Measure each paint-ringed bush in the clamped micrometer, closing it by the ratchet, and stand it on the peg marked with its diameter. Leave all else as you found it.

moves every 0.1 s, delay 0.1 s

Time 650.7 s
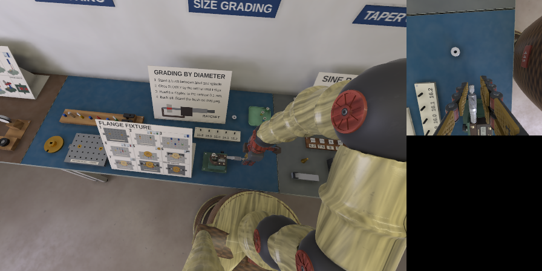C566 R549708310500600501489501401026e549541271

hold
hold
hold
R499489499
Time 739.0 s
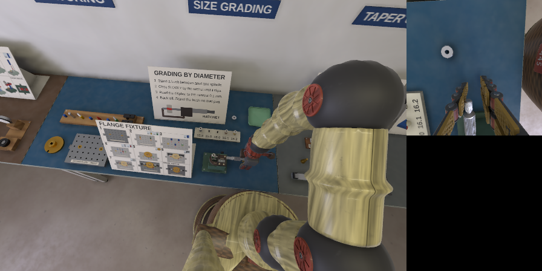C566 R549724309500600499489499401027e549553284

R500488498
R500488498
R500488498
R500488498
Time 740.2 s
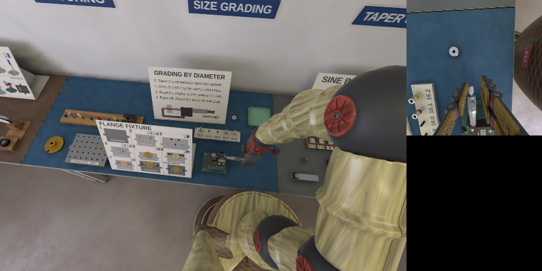C566 R549710310500600499489499401026e548544272

hold
hold
hold
R499489499
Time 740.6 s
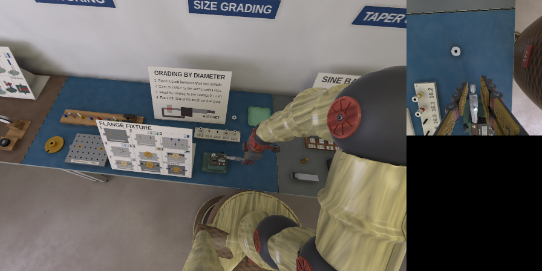C566 R549709311500600499489499401026e549543271

R495480500
R479480502
R461487504
R449494506
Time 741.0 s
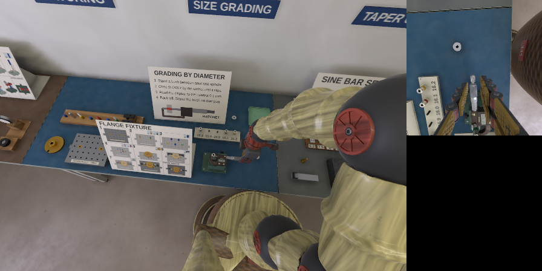C566 R543703312500600499489499401026e546540266

R444498507
R444500506
R447499505500500502500
R459499503
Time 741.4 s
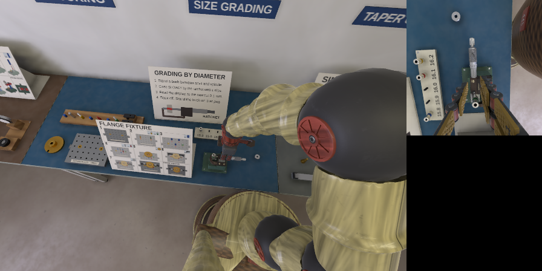C566 R521702315502600499489499401026e538541267

R471499502
R486500500
R495499500
hold
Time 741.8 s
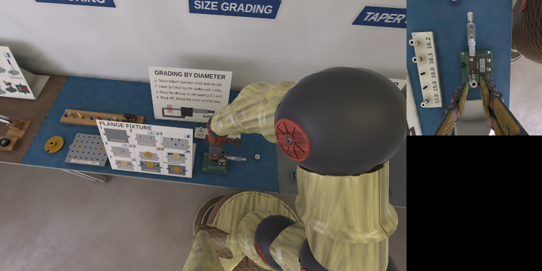C566 R511702316501600499489499401026e532542269

hold
R500505499
R500511499500500500474
R500512499
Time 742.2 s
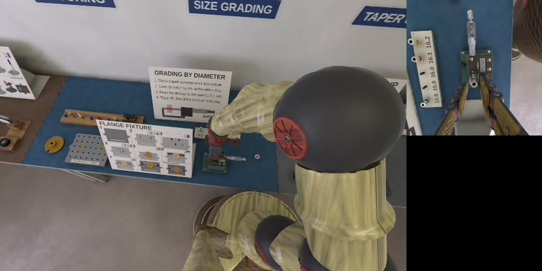C566 R511704316500600499489499401026e532542270

R500508500
hold
hold
hold
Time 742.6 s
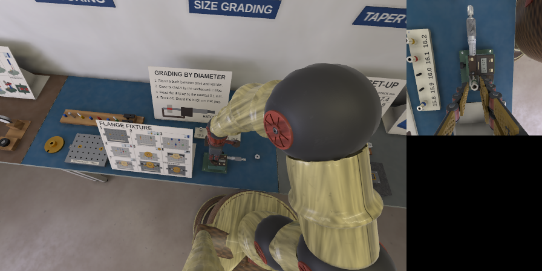C566 R511707316500600499489499401021e530545273

hold
R501499499
hold
hold
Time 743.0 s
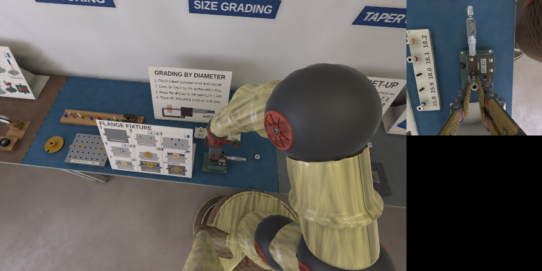C566 R511707316500600499489499401014e530545273

hold
R501494498
R501488498
R500480499
R499478503
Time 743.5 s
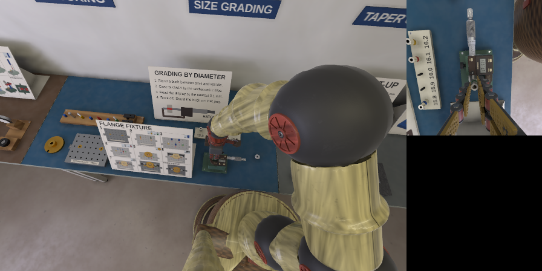C566 R511705315500600499489499401014e531543271

R497483518
R495491534
R493499547
R493506550
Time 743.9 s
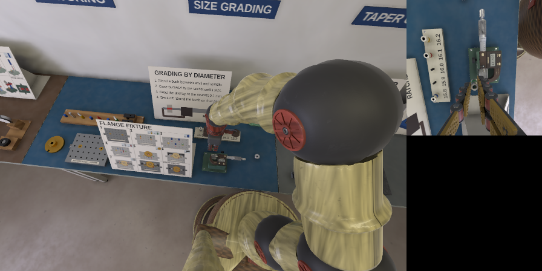C566 R509699326500600499489499401014e531542272

R494514548
R494519546
R494523543
R494523540
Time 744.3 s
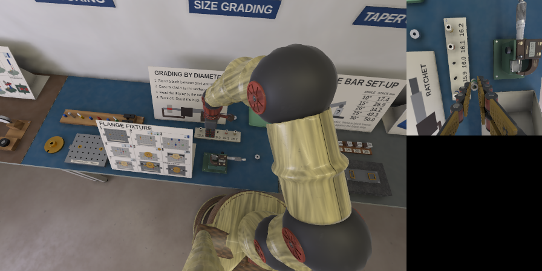C566 R506706346500600498489498401014e528550287

R496519531
R498512520
R499505508
R500500501
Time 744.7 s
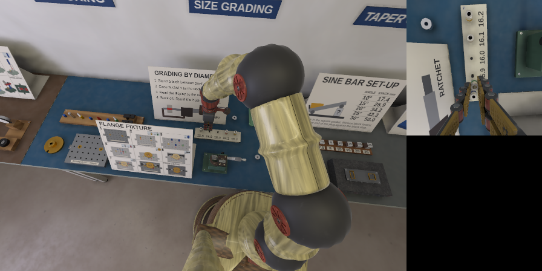C566 R504714357500600498489498401014e525559298

hold
hold
hold
R502500499
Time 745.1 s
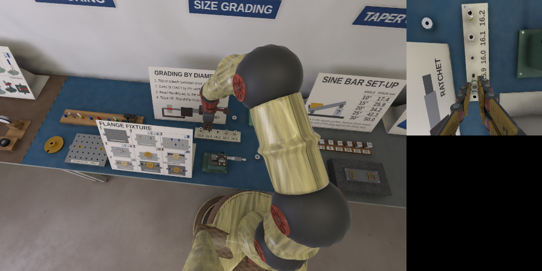C566 R504714357500600499489499401014e525560299

R504502499
R505502499
R505502499
R503503498
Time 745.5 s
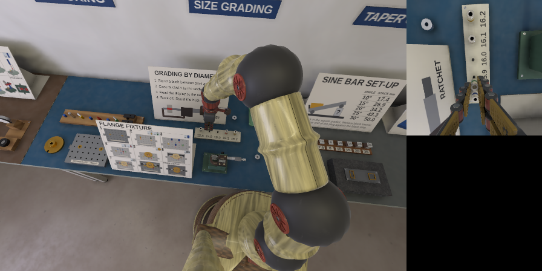C566 R505715358500600499489499401014e525561299

R502504498
R501504499
R501504499
R501505499
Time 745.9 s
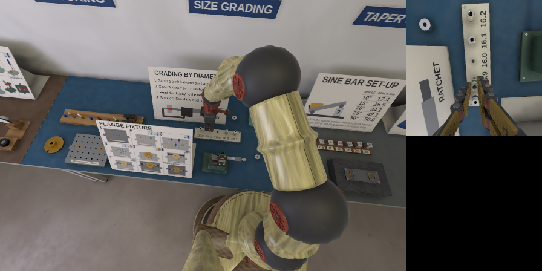C566 R506718357500600499489499401014e525562301

R500505499
R501504499
R501503499
R500503499
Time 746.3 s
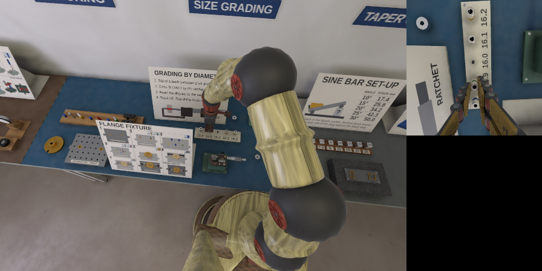C566 R506720357500600499489499401014e525564302

R500504499
R501504499
R501502499
R500498499
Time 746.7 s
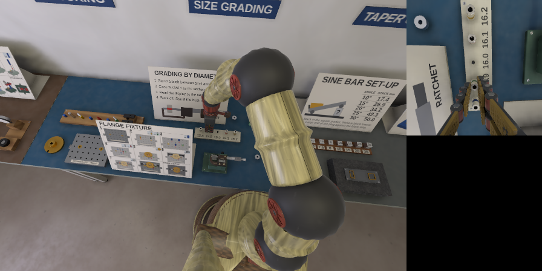C566 R506722358500600499489499401014e525565303

hold
hold
hold
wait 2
R501498498500500501512
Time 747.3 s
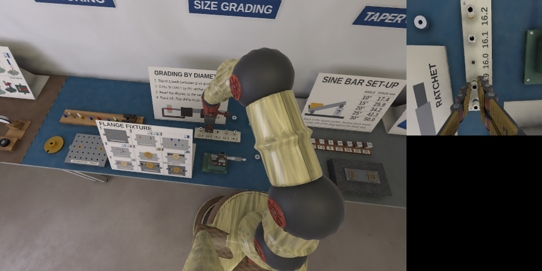C566 R506722357500600499489499401014e524565303

hold
hold
R500498499
hold
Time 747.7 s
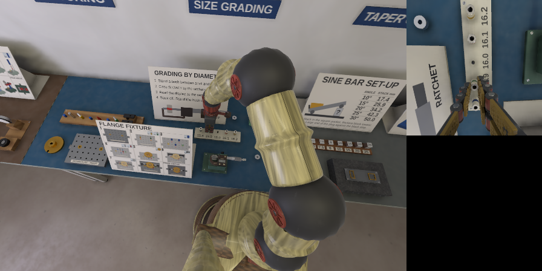C566 R506722357500600499489499401016e525565303

hold
hold
hold
R501491499
R501482498
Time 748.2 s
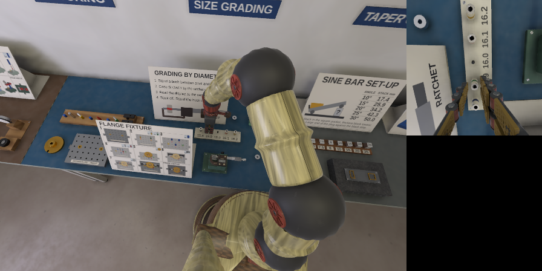C566 R506722357500600499489499401026e525565303

R500468497
R500460494500500500540
R499454489500500500540
R499453484500500500540
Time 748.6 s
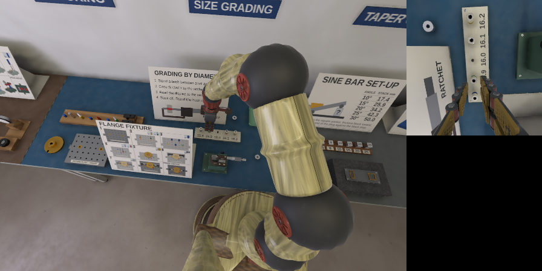C566 R506711357499600499489499401026e527557296

R498454481499499500540
R498457481499499500540
R499467485499500500540
R500477490499500500537
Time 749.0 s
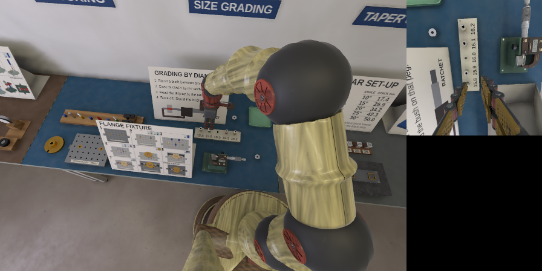C566 R505693350499600500489500401033e530546283

R500489494
hold
hold
R501498498
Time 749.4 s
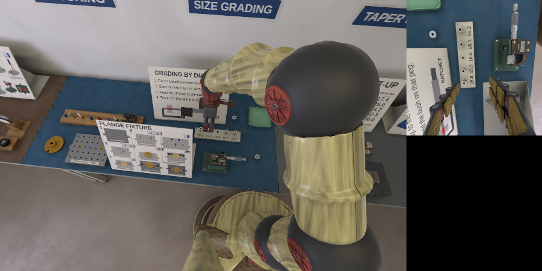C566 R504687348499600499489499401067e531543279

hold
hold
hold
hold
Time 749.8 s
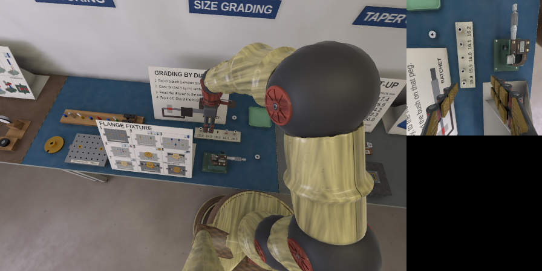C566 R505687348500600499489499401070e531543279

hold
hold
hold
hold
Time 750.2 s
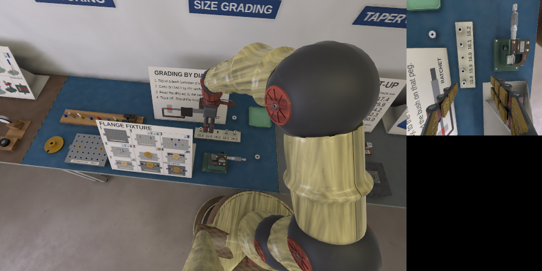C566 R505687348500600499489499401070e531543279

hold
hold
hold
hold
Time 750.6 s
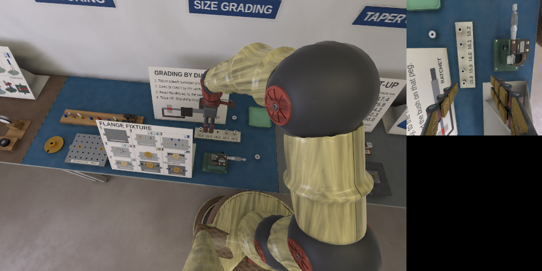C566 R505687348500600499489499401070e531543279

done
